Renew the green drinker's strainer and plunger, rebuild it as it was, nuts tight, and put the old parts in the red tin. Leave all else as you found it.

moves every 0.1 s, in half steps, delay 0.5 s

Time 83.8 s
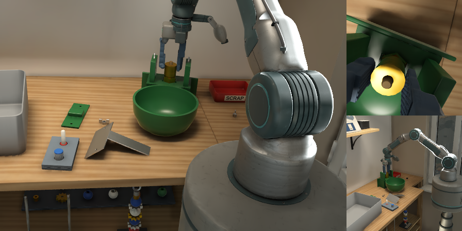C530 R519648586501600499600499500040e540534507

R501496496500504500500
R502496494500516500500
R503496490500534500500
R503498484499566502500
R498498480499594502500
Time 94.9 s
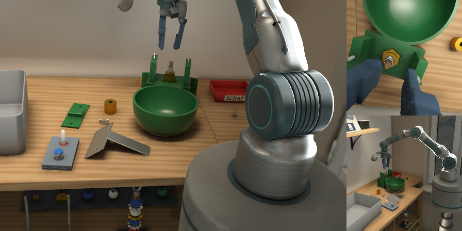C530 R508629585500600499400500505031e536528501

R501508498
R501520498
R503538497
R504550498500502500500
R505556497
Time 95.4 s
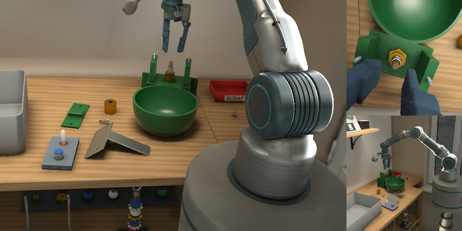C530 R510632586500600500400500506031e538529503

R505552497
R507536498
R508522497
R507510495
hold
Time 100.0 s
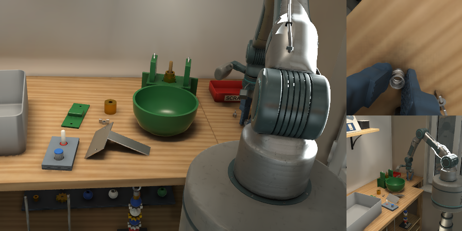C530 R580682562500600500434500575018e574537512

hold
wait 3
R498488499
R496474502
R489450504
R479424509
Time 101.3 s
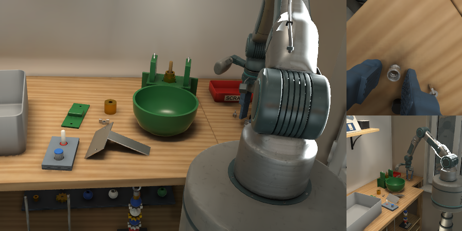C530 R578675563500600500434500575031e573533510

R417426526500466500500
R416428528499464502500
R413432528500464503500
R413434528502464501500
R411436527500466500500
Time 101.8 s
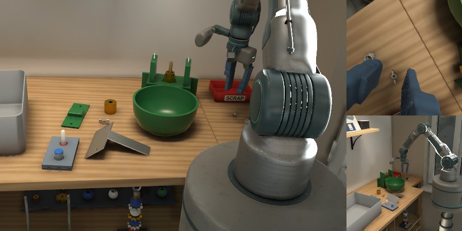C530 R564654568500600500422500563031e563522501

R409440530499468502500
R406448530500470503500
R409472530502474501500
R414502526500480500500
R436526519499488502500
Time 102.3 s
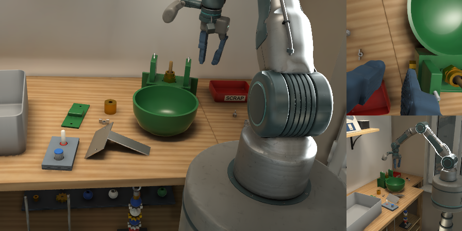C530 R538634577501600500405500530027e552518497

R468534510
R494526500
hold
hold
hold
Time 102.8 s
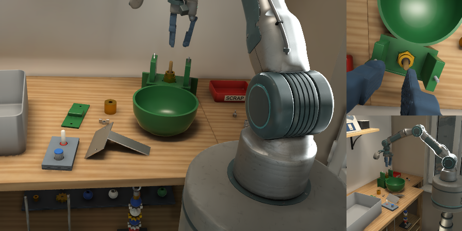C530 R513627585501600500400501507027e540525500

hold
R501514498
R503530497
R505548497
R507554498
R510550498
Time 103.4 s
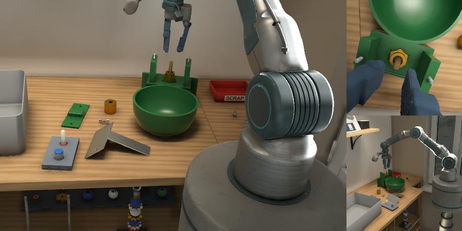C530 R511632586500600500400500506027e538529503

R510536498
R508516497
R504504495
hold
hold
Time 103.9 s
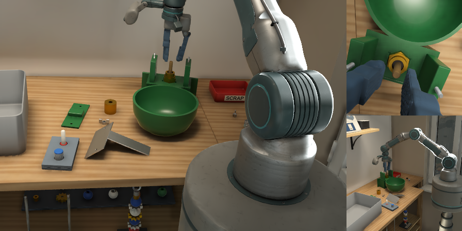C530 R511640586500600499400500506027e537533506

R503496497500500500473
hold
hold
hold
hold
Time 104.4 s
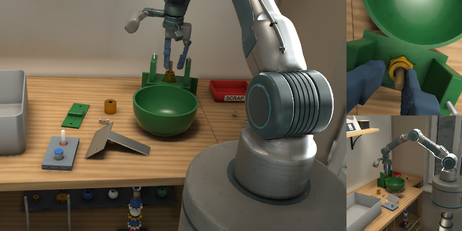C530 R512647586500600500400500506027e537535507

hold
hold
hold
R501486498
R504470498
R507442501
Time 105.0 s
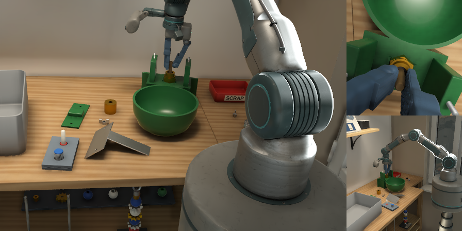C530 R512647586500600499400500506010e537535507

R514422502502494501500
R538414511502474501500
R561422521500452500500
R585448530498438499500
R598476536500430497500
R602500538501424498500
R602512538501420498500
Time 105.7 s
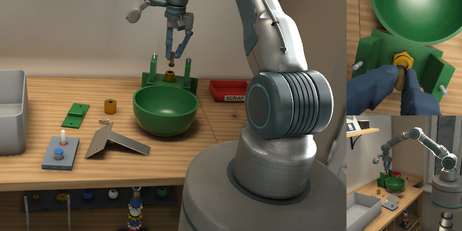C530 R514636586500600500400500504011e539530504

R602522535501416498500
R599528535501416498500
R598534534501418498500
R596538535501422498500
R595544534501426498500
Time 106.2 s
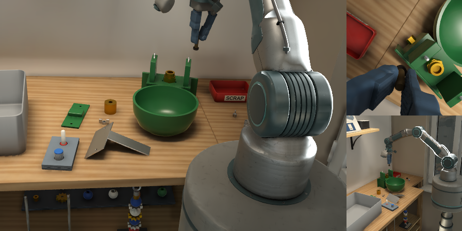C530 R536626595499600500414499448011e550529506

R592550531501434498500
R579558528503450500500
R564562521503466500500
R538552511503482497500
R516536503
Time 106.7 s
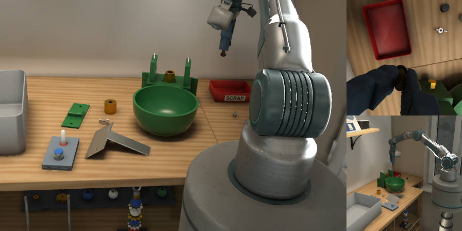C530 R560633604499600499468499405011e563541515

R501516498501500498500
hold
hold
hold
hold
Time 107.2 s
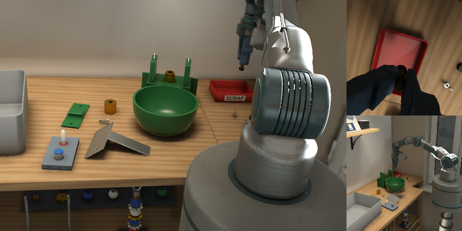C530 R581650613499600499516499401011e573558522

hold
R498498496
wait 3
R490500494
R475508492
R457524489
R448540487
R455558488
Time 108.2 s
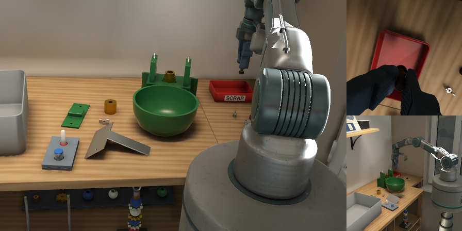C530 R581652613500600500516500401011e573559522

R468570491
R485570493
R497558495
R501538496
R501524498
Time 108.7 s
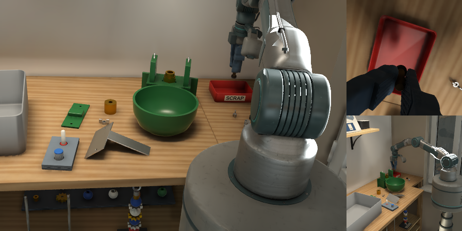C530 R573658611500600500516500401011e568559523

R500510497
R500502497500500500517
hold
hold
hold
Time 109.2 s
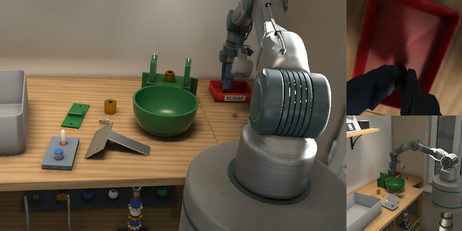C530 R569674610500600499516499401011e566568525

R501496496
hold
hold
hold
hold
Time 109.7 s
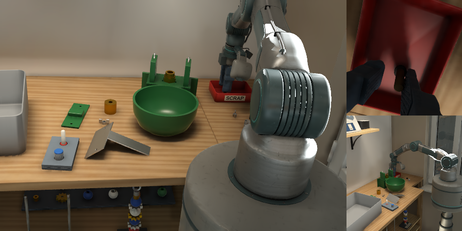C530 R569677611500600499516499401028e566569525

R501482493
R502462491
R501428493
R497404492
R486382485
R475376476
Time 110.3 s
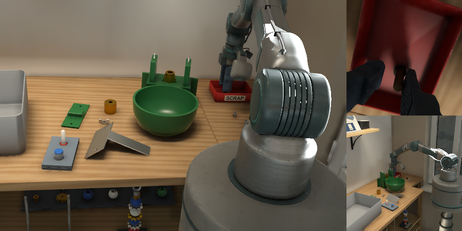C530 R569676610500600499516499401028e566569525

R457380464
R441394449
R423416436
R409438425
R400464417
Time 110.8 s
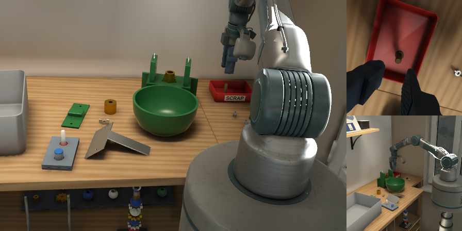C530 R567653608500600500516500401028e566554521

R398482416
R397500414
R397508414
R397514414
R398516413
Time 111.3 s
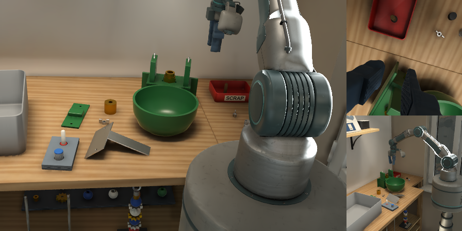C530 R550632594500600500516500401028e557529507

R398516413
R400514414
R398516416
R397516414
R397514414
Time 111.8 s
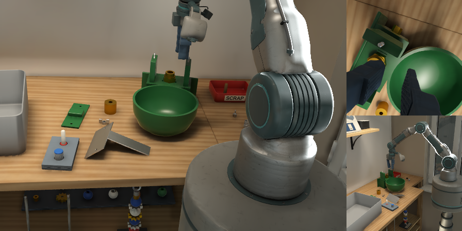C530 R520632570501600500516500401028e544517494

R398514416
R400516414
R400516414
R400518414
R398520416
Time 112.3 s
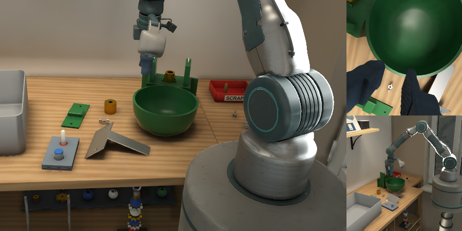C530 R491637547501600500516500401028e530513484

R398522416
R400526417
R408532423
R420534434
R447534454
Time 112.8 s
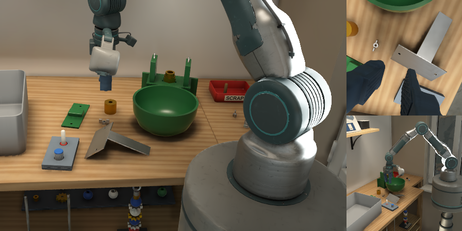C530 R464642524501600501516500401028e516514475

R474528475
R491514492
R500502497
R501498498499500502500
hold
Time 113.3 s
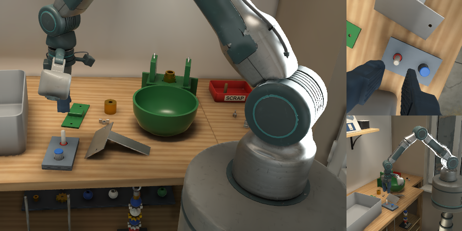C530 R439651505501600501516500401028e500522467

hold
hold
hold
R504496498
hold
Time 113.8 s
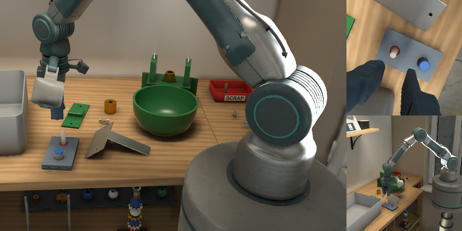C530 R437654503500600500516500401028e497525466

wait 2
R506508502
R511522509
R512544513
R511562515
R509566511
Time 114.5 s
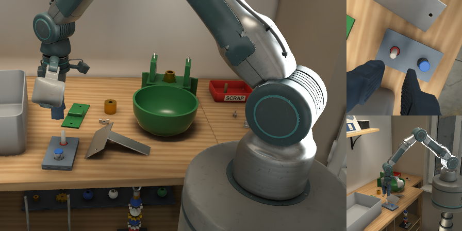C530 R437654503500600500516500401028e497525467

R505558507
R502544504
R502530504
R500514503
R502504501
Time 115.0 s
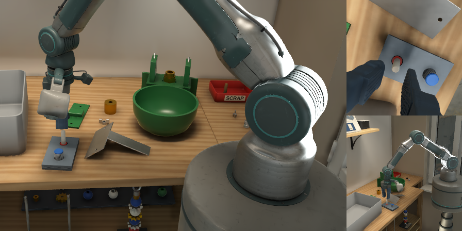C530 R439665506500600499516499401028e494530470

hold
hold
R501496498500500500473
hold
hold
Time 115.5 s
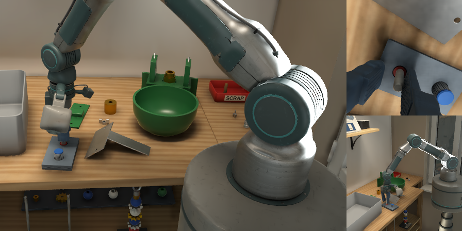C530 R439675508500600500517499401028e491538474

hold
hold
hold
hold
hold
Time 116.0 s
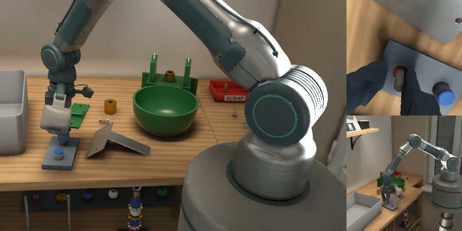C530 R439675508500600499517499401014e491538474

R501486496
R504472498
R517452514
R531440532500504500500
R548434549500514500500
R560438559500526500500
R566442564500538500500
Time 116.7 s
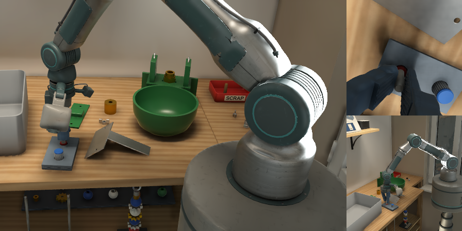C530 R439674508500600499517499401011e491537474

R566444564501546498500
R566446564501550498500
R566448567501552498500
R568450569500556500500
R568452569500558500500
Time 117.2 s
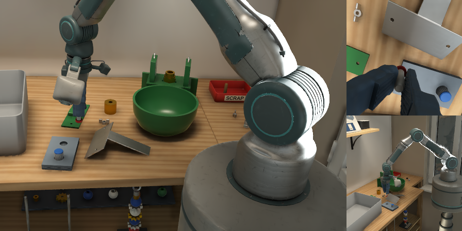C530 R451658520499600499502499400011e501527476

R568452569501560498500
R569452567501560498500
R568452569500560500500
R569452570500560500500
R571456571501558498500
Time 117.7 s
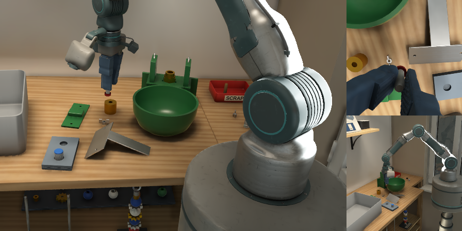C530 R468645539499600499454499411011e515520482

R571460571501556498500
R571468571501554498500
R572476572500550500500
R575494572500544500500
R572514570501540498500
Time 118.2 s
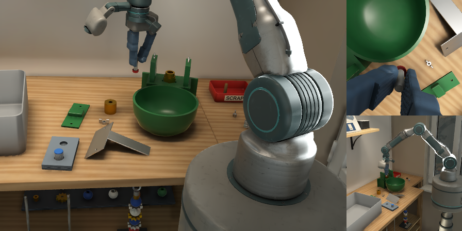C530 R485634556499600499416499446011e526518487

R557544554501528498500
R537564534503514500500
R518558516
R507538504
R503516497
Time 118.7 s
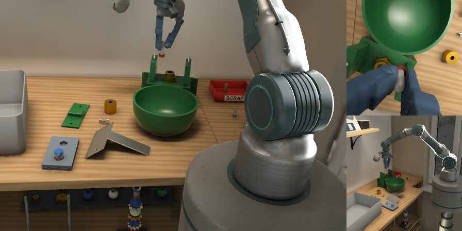C530 R506628578500600499400500496011e536522496

hold
hold
R501496498500502500500
hold
R501498498500500500500
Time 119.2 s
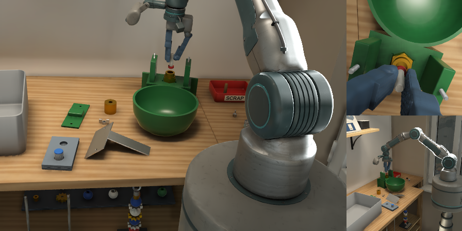C530 R513641586500600500400500506011e538531505

R501500496
R501508496
R501516496
R503518497
R501514498
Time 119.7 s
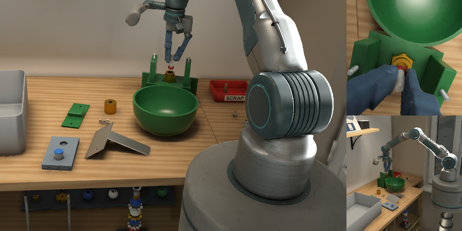C530 R513641586500600500400500507011e538532505

R501506498
R503502497
hold
hold
R501502498
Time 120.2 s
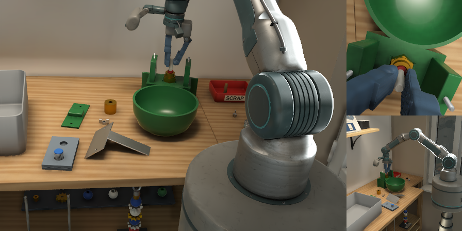C530 R513645585500600500400500506011e538533506

R501506498
R503506497
R503500497500500500516
hold
hold
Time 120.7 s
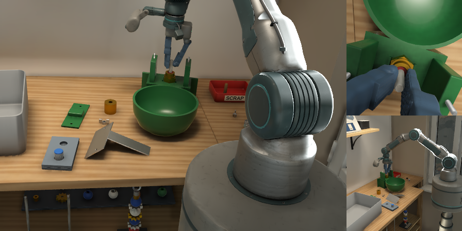C530 R513646585500600500400500506011e538534506

hold
hold
hold
R500498497
R500490497
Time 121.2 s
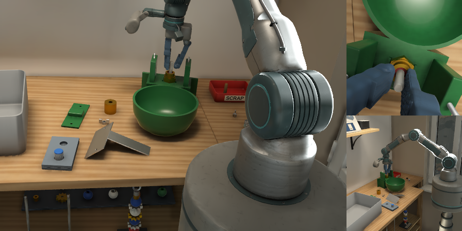C530 R513647585500600500400500506024e537534507

R497478497
R497454497
R500428497
R516414493502504501500
R541416483500510500500
R569442475500516500500
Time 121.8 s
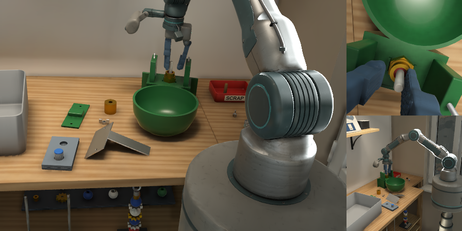C530 R513647585500600500400500506027e537534507

R587480469500522500500
R595516466497528500504
R594536467497530500500
R591546467500532500500
R588550468501532498500
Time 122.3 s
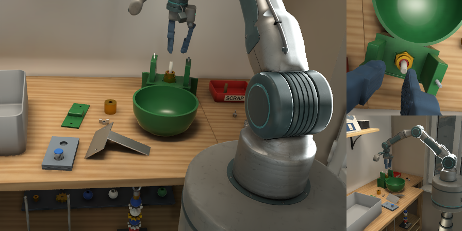C530 R516630584500600501400500510027e541525501

R587554469500534497500
R583558471498534499500
R582562472500532500500
R580562471501530498500
R579566470501530498500
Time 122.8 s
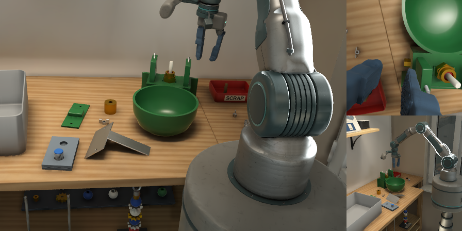C530 R540634576499600500406499535031e552518497

R576568473501528498500
R568572476500522500500
R555576479498514499500
R538566483500508497500
R519546490
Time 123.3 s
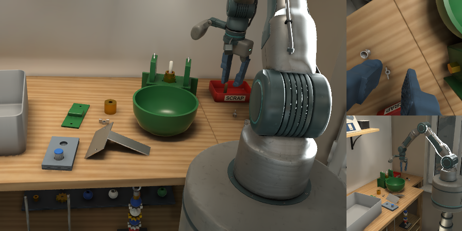C530 R560649570499600500420499559031e563520500

R507524495
R501508498
hold
hold
hold
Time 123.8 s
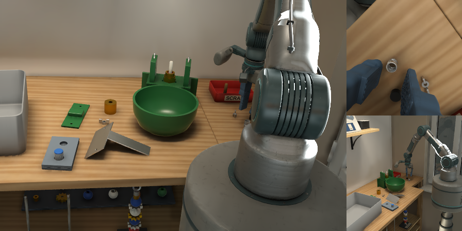C530 R578671563500600500434500575031e572529507

hold
R497498497
hold
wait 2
R503512497
R505528497
